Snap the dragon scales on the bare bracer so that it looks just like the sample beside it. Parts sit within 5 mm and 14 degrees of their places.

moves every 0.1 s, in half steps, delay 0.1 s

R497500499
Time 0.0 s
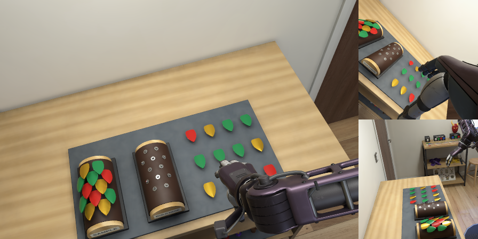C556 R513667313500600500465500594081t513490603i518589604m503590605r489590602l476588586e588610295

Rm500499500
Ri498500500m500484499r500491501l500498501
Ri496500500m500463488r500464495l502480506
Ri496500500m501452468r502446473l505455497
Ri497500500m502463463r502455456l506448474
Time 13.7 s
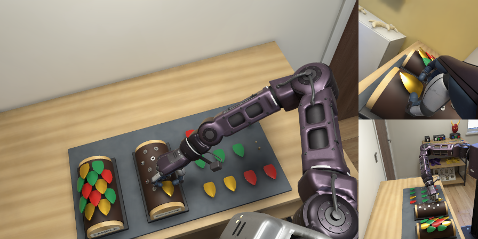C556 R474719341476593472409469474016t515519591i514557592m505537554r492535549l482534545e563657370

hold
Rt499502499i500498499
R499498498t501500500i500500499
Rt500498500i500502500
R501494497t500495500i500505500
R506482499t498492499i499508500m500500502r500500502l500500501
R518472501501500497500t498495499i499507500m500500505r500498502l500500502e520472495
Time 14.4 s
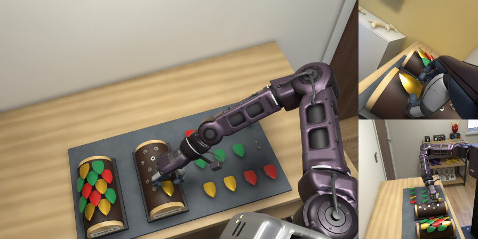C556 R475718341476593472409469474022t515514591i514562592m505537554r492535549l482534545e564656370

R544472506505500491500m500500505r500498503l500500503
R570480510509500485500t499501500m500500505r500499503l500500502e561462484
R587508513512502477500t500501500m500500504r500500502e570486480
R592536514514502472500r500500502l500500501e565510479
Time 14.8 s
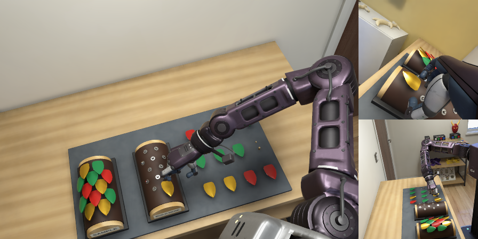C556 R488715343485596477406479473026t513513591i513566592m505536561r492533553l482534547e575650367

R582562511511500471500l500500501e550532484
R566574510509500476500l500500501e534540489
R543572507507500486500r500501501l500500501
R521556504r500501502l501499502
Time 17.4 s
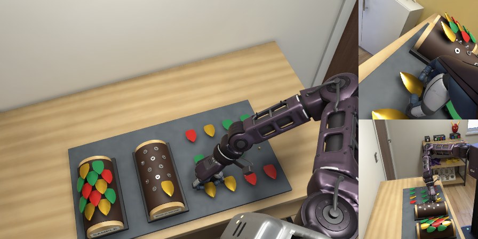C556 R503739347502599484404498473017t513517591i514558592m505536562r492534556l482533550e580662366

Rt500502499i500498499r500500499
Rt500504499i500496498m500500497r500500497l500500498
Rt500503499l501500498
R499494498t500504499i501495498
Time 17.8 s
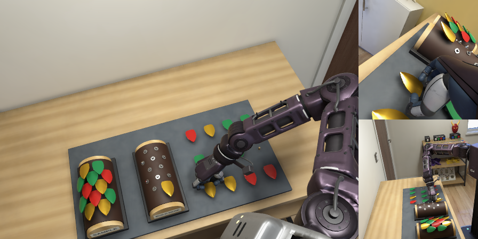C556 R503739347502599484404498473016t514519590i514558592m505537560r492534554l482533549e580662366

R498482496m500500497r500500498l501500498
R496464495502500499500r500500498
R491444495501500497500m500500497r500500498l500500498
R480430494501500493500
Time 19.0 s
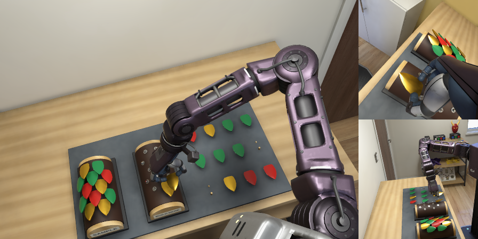C556 R474708340531594488407527474016t514519591i514558592m505538554r491534549l482534544e543641369

R428528482501500493500r500501499
R458542490
R486542498
R502530499
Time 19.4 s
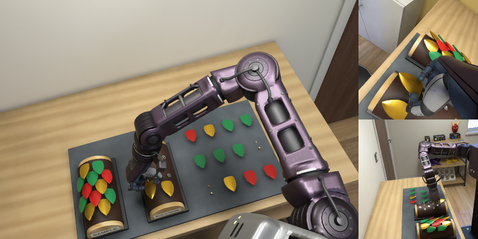C556 R464715338535593488408531474016t514519591i514558592m505538554r491535548l482534544e530644367

R504514498
R501504497
hold
hold
hold
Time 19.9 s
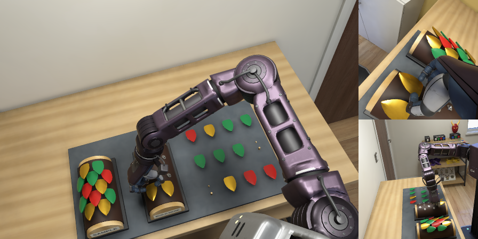C556 R465717338534593489408530474016t514519591i514558592m505538554r491535548l482534544e530645367

hold
R501498497
hold
R501500497
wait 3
R501504497
R502510499499500498500
R503512501
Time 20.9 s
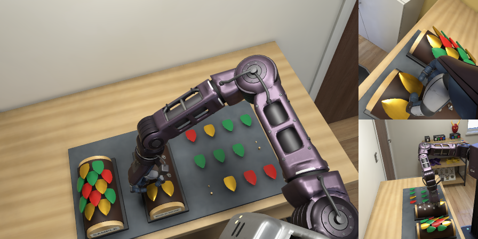C556 R465718338535593488408531474016t514519591i514558592m505538554r491535548l482534544e530646367

R503510501
R504514498
R505516498
R506518499
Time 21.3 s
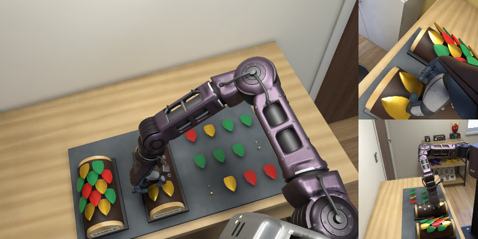C556 R466720338534593488408531474016t514519590i514558591m505538554r491535548l482534544e531647368

R508524499t498503499
R509528500t500503500
R508530499
R508530499
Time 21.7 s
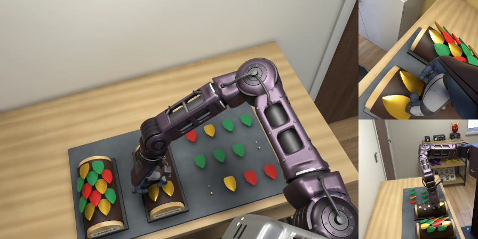C556 R466720339534593488408530474016t515519589i515558589m505538554r491535548l482534544e531648368

R508526499
R505516498
R501506497
R498498496
R498494495
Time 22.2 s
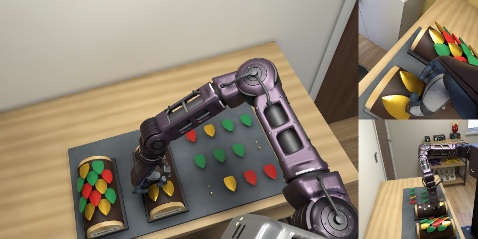C556 R466720339535593488408531474016t515519590i515558590m505538554r491535548l482534544e531648368

R498494495
hold
hold
R500498496t500502499i500497499
Rt500500499i500500499e497494499
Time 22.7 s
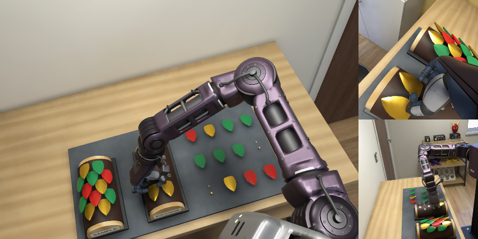C556 R465720338535593488409531474016t514519591i514558592m505538554r491535548l482534544e531648368

Rt500498500i500502500
R498494496t500495500i500504500
R497482497t499493500i499508500m500500502r500500501l500500501
R496466500t499495500m500499504
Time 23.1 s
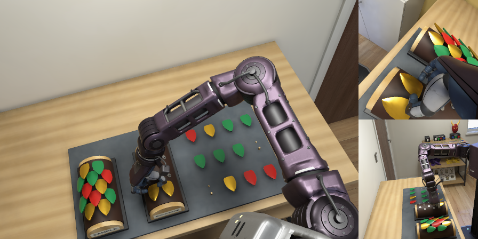C556 R465718338535593488408531474022t514515591i514562591m505538555r491535548l482534544e530646367

R515452513501500502500m500500505r500499505l500499505
R539444528500500504500m500500505l500499504
R571458545500500509500m500500504r500499503l500500503e601486514
R590478554498498514500r500500502l500500501e621500511
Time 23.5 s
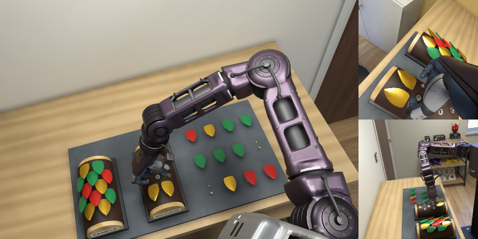C556 R472709344531594488407528474027t513512591i513566591m505537560r492534553l482533548e542642369

R596498558497498517500r500500502l500500501
R596508558497500519500m500500501
R598518557497500519500
R596522558497498519500r500500501l501500501
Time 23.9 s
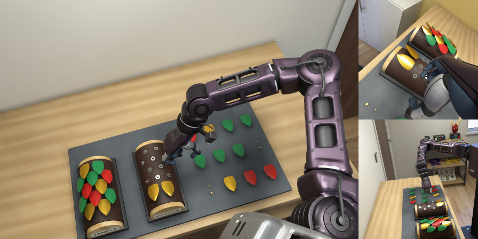C556 R492710356518597486405514473027t513512591i513566591m505537562r492534555l481533549e570649369

R594528554497498519500
R593534555497500519500
R590540554498500516500
R589546552499498513500
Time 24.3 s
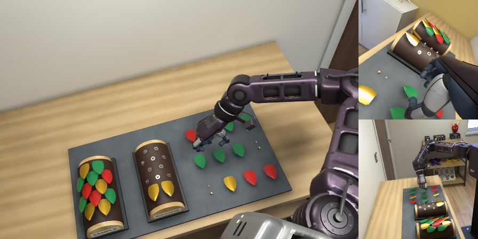C556 R511717368505599484404501473027t513512591i513566591m505537562r492534555l482533550e590657361

R580554547500498509500l500499500
R572562542
R548560529
R524550515e495504504
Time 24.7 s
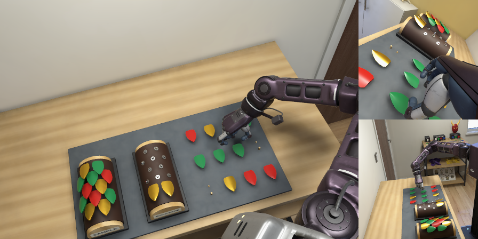C556 R526729377501599483404496472027t513512591i513566591m505537562r492534555l482532550e595660357

R508530503
hold
R499500498
hold
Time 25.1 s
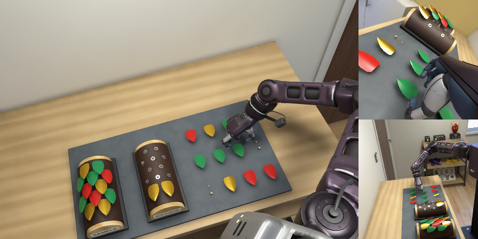C556 R527732378501599484404497472027t513512591i513566591m505537562r492534555l482532550e594660358

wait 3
R497500499
hold
R497500499
R497498497
hold
hold
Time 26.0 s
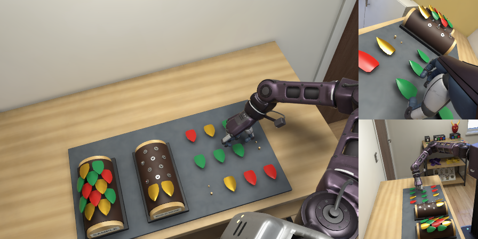C556 R526732378501599484404497472027t513512591i513566591m505537562r492534555l482532550e594660358

R499512498
R500524500501502497500
R500530500
R499526498
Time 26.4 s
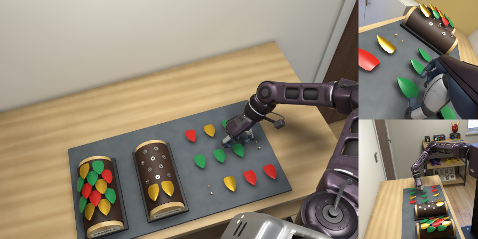C556 R526736378502599484404498473027t513512591i513566591m505537562r492534555l482532550e593661359

R501516497
hold
hold
hold
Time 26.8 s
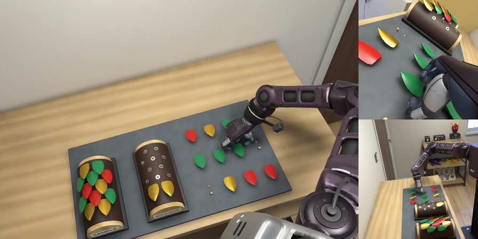C556 R527739378502599484404498473027t513512591i513566591m505537562r492534555l482532550e592662359

Rt501505499i501495500
hold
hold
Rt500502500i500495500
Ri500495500
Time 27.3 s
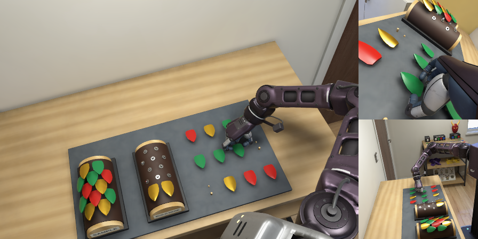C556 R527739378502599484404498473019t514517590i514561591m505537562r492534555l482532550e592662359

Rt499497500
Rt499496500i500495500
Rt500501500i500499500
Rt501506499i501497498m500500498r500500498l500501498
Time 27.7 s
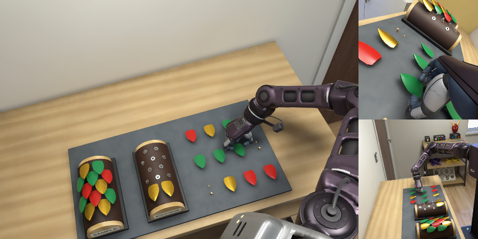C556 R527738378502599484404498473020t513515590i514557592m505537562r492534555l482532550e592662359

Rm500500497l501500498
Ri501496498r500500497l501500498
Rm500500497l501500498
R497492497m500500497r500500498
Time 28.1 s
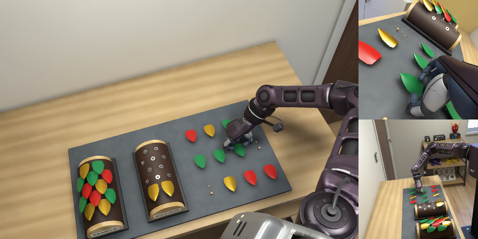C556 R527738378502599484404498473016t514519590i515558591m505537559r492534553l483533548e592662359

R496480495t499503499i500495499r500500498l500500498
R484466490499500503500m500500497r500500498l500500498
R466456478499500507500
R446452467494500516500m500500498r500501498l500501499
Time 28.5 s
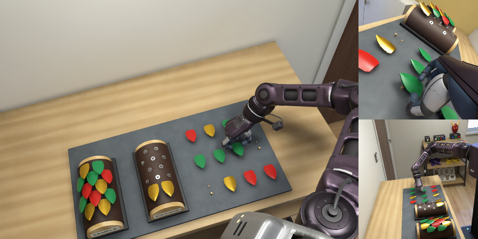C556 R523732376500599484404496473016t514519591i514558592m505537556r492534550l482533545e593661359

R433454458490500526500
R428460456488498532500
R430466457487498534500
R433470458486500537500r500501499l500501499e486508508
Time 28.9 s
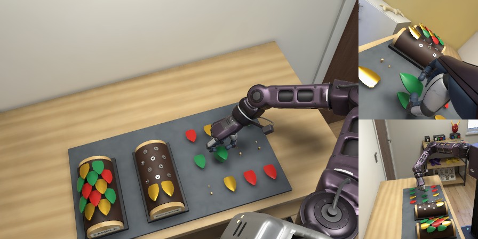C556 R509724367481595476407474473016t514519591i514558592m505537555r492535549l482534545e592662360

R433474458486500537500e484518507
R428476456488500536500e481534506
R421478452488498536500e475548507
R420480453489498529500e467552508
